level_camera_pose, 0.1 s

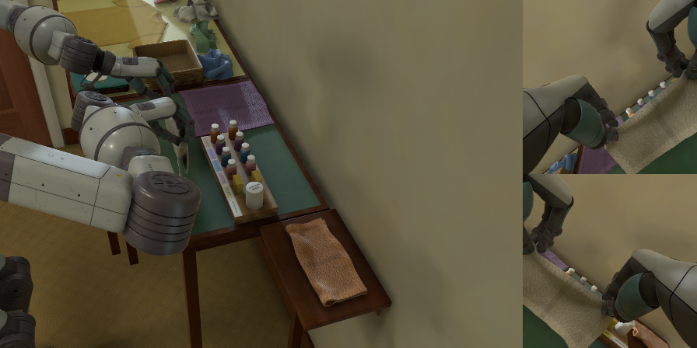R -180 952 1161, 44 89 15, 78 -46 43, 1, tips 22 48 154, 30 69 156, 6 69 155. L -241 954 1332, 43 89 14, -88 45 -16, 0, tips 22 -47 154, 30 -68 156, 6 -65 156. Base. Camera 1134, 2 68 73, 100 -3 0
R455738540544589515578454543001t500500500i500500500m500500500 L440739583543589514412545484000t500500500i500500500m500500500 B500500500

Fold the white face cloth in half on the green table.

R458739535545588516577452543000t501521493i499483494m501492496 L443739578545588515413547484000t502479492i499516494m500508496
